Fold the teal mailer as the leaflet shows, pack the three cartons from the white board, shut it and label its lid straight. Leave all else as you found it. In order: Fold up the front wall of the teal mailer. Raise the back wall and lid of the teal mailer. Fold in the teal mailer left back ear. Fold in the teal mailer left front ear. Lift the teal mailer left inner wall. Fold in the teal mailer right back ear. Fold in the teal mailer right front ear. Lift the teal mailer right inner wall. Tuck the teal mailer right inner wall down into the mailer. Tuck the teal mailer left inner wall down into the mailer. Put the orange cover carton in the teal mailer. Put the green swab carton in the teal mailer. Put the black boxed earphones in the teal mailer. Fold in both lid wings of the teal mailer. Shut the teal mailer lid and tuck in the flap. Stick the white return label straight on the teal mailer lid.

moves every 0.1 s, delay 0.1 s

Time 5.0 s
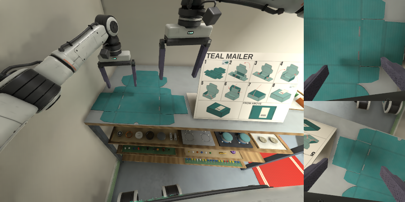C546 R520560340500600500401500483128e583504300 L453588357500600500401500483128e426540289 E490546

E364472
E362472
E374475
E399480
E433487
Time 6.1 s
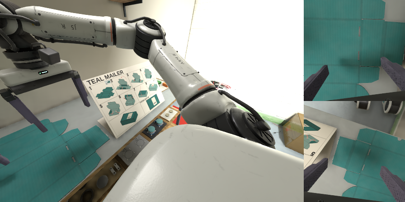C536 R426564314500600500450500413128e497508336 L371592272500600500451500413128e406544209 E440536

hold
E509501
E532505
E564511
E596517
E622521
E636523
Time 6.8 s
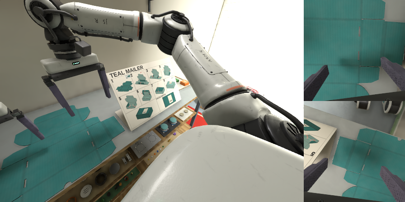C538 R448563328500600500432500427128e522507335 L384591300500600500432500426128e404543231 E453538

E638523
E626521
E601517
E567512
hold
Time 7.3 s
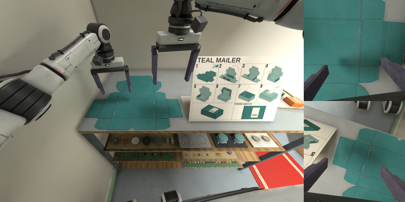C545 R525561339500600500401500488128e586505296 L459588359500600500401500487128e429541292 E493545

hold
hold
hold
hold
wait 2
B496500500
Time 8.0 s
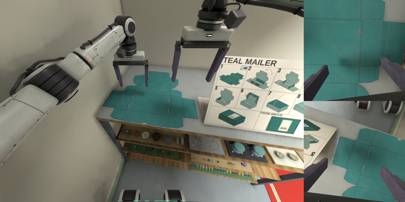C546 R539560335500600500400500500128e594504285 L475587363500600500400500500128e437540301 E500546

B485500500
B471500500
B458500499
B448500499
B442500499
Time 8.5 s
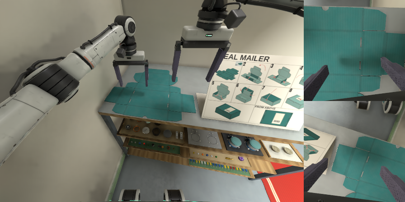C546 R539560335500600500400500500128e594504285 L475588363500600500400500500128e437540301 E500546

B441500500
B444500500
B451500499
B461500499
B473500500
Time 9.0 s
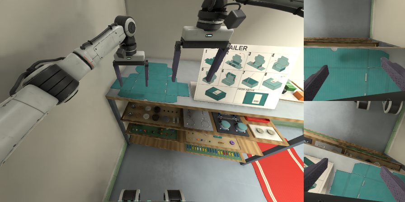C546 R539560335500600500400500500128e594504286 L475587363500600500400500500128e437540301 E500546

B487500500
B498500496
B502500487
B501500475
L502499499 B500500463
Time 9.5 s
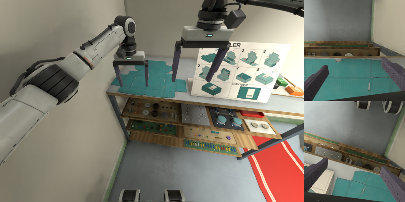C546 R539560335500600500400500500128e594504285 L475588363500600500400500500128e438540301 E500546

R501500499 B499500453
B499500444
R501500500 B499500437
L501500500 B500500431
R501500500 B500500427
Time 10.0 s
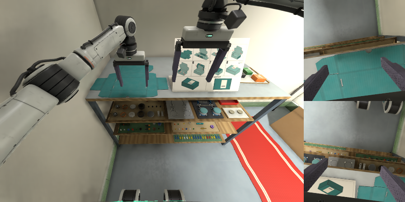C546 R539560335500600500400500500128e596504283 L475588363500600500400500500128e440540302 E500546

B500500424
B500500424
R500499499 B500500426
B500500430
B500500435
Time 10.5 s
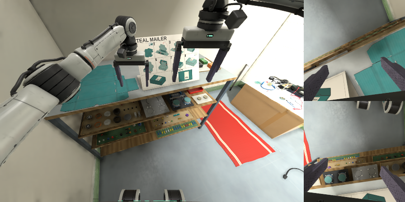C546 R539560335500600500400500500128e594504285 L475588363500600500400500500128e438540301 E500546

B500500442
B500500451
R499500500 B500500461
L499500500 B500500472
R499500501 B500500484
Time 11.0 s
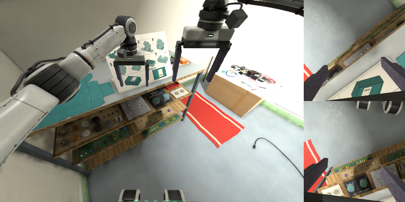C546 R539560335500600500400500500128e594504285 L475588363500600500400500500128e438540301 E500546

R498500501 L498500500
hold
hold
hold
R500503494500510503462 L505500484500500495462
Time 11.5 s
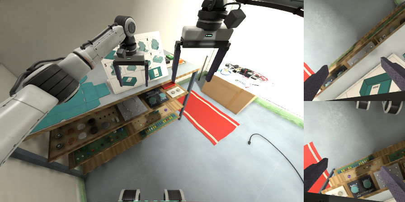C546 R539560335500600500400500500128e594504285 L475588363500600500400500500128e437540301 E500546

R500506488500521505500 L508499468500500491500e458520494
R501507485500526506500 L509499459500500489500e451515491
R501508482499529507500 L512499452500500487500e448509487
R501509481499532508500 L513500446498500486500e452514483
R500509480499534508500 L513499443498500485500e459519481
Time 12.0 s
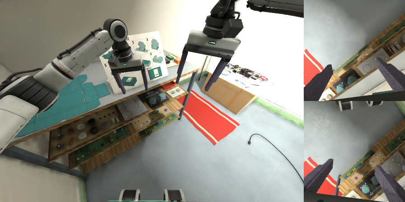C546 R539563330493600501405493531103e602506280 L479587349513599502401513500107e417547297 E500546

R500509480499534508500 L514499444498501484500
R501509481500534508500 L514499444498501484500
R501509481500534509500 L513499451498500487500
R501510480499534509500e520503477 L508499472498500493500
R501510480499534508500
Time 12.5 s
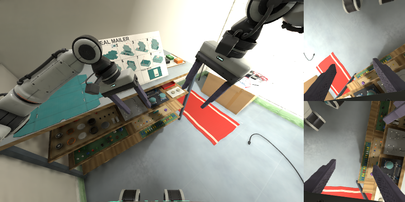C546 R539568319481598511445480581090e616508269 L486587319540592501408540500090e398558285 E500546

R500510481499534508500 L500500499499501499500
R501510481499534509500
R501510480499534509500
R501508482499530507500e507499487
R500504490499517504500
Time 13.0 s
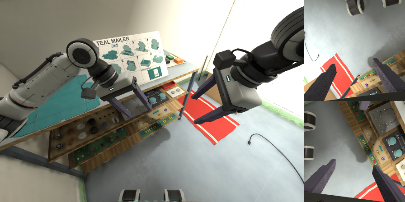C546 R539574307476594526516478596090e624510259 L487586315544590500410544500090e397559285 E500546

hold
hold
hold
B500500499
B500500491
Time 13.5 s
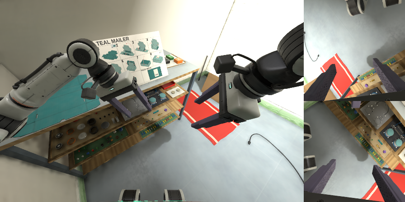C546 R539575305477593529532479593090e625510257 L487586315544590500410544500090e397559285 E500546

B500500478
R501501500 L501500500 B500500463
B500500451
R501500500 L501500500 B500500442
L501500500 B500500435
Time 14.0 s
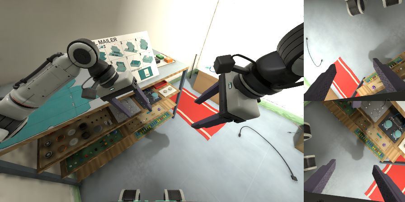C546 R540575305477593529531479593090e625510257 L487586315544590500410544500090e397559285 E500546

R501500499500501500500 B500500430
B500500427
B500500428
B500500432
B500500438
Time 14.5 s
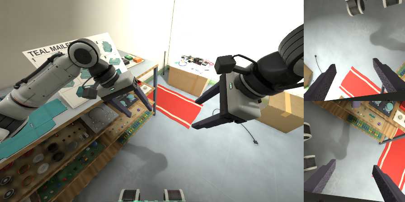C546 R540575305477593529532479592090e625510256 L487587315544590500410544500090e397559285 E500546

B500500447
B500500458
R499500501 B500500471
L499500500 B500500485
L498500500 B503500496
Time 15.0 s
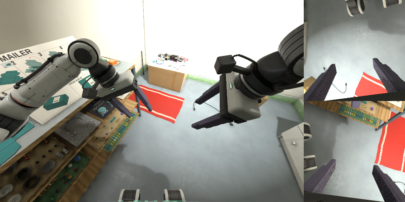C546 R540575305477593529532479592090e625510256 L487587315544590500410544500090e398559286 E500546

R499500500 B513500501
B527500501
B540500500
B550500500
R500500501500499500500 B557500500
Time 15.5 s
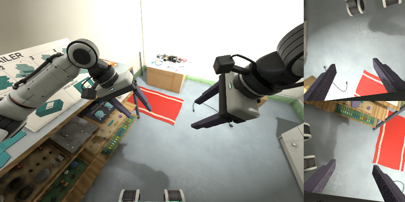C546 R540575305477593529532479592090e625510257 L487586315544590500410544500090e397559285 E500546

B560500500
B559500500
B555500500
B548500500
R500500499 B538500500
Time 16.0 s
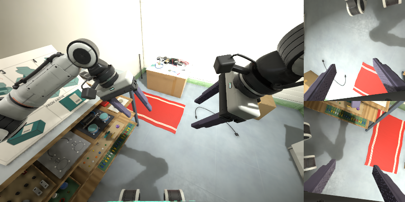C546 R540575305477593529531479593090e625510260 L487587314544590500410544500090e397559287 E500546

B526500500
B512500500
B503500502
B500500508
B502500515
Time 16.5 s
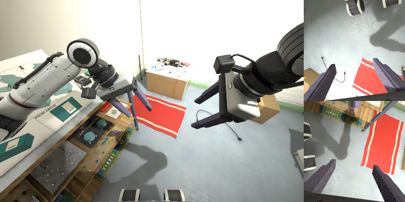C546 R540575305477593529531479593090e625510257 L487587314544590500410544500090e397559284 E500546

B504500522
B506500529
B507500535
R499500500 B508500541
B508500548
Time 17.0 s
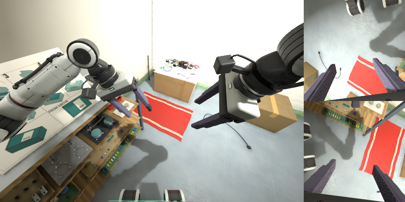C546 R540575305477593529531479593090e625510257 L487586315544590500410544500090e397559285 E500546

L499500500 B509501554
B510501559
R499500501 B511501563
B512500567
B513501571
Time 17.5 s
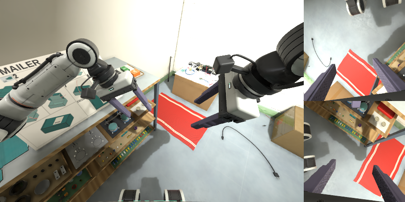C546 R539575305477593529531479593090e624510257 L487586315544590500410544500090e397559284 E500546

B513501575
B513501578
B514501580
B514501581
B514501582
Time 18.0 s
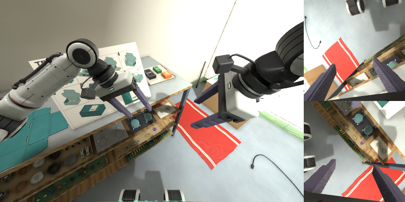C546 R539575305477593529531479593090e624510257 L487586315544590500410544500090e397559284 E500546

L499500500500499500500 B514501582
B514501582
B514501581
B514501579
B514501577
